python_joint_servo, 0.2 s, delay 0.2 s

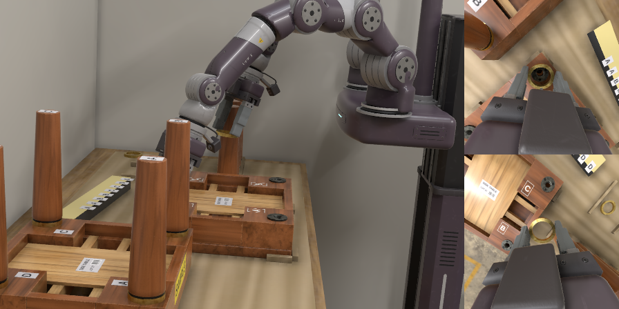R joints -47 27 30 77 -8 24 7, 430 190 1035, 30 24 -93, 71 -70 5, 53. L joints 35 45 29 59 -5 22 8, 535 535 960, 31 26 -91, 64 -77 0, 53. Torso joints 786. Base. Camera 344 2016 1391, 4 -97 -22, -100 -5 6
right.servo_j([-0.820, 0.478, 0.520, 1.345, -0.136, 0.415, 0.128])
right.gripper.move(0.053)
left.servo_j([0.616, 0.794, 0.510, 1.031, -0.082, 0.390, 0.142])
left.gripper.move(0.053)
torso.move(0.786)
base.move(0.000, 0.000, 0.000)

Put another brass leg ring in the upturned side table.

right.servo_j([-0.987, 0.455, 0.583, 1.420, -0.090, 0.313, 0.119])
right.gripper.move(0.044)
left.gripper.move(0.044)
